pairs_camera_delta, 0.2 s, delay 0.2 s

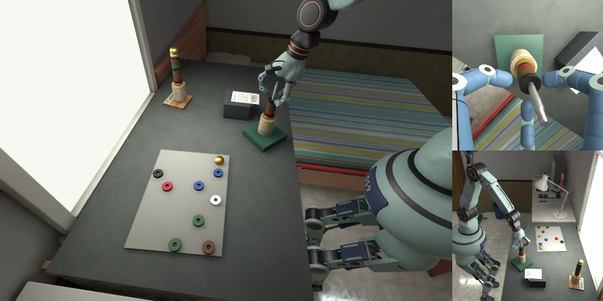R 155 -172 690, -24 61 76, -9 -79 61, 40, tips 0 -29 133, 24 14 132, -24 13 132. Base. Camera 573, 5 -67 -74

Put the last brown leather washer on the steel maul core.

position x=-26 y=+64 z=-62 rotation rx=-0.6 ry=+1.5 rz=-1.4 grip=+1 thumb thumb_x=+0 thumb_y=+0 thumb_z=+0 index index_x=+1 index_y=+1 index_z=+0 middle middle_x=-1 middle_y=+1 middle_z=+1 | base forward=+0 left=+0 turn_left=+0.0
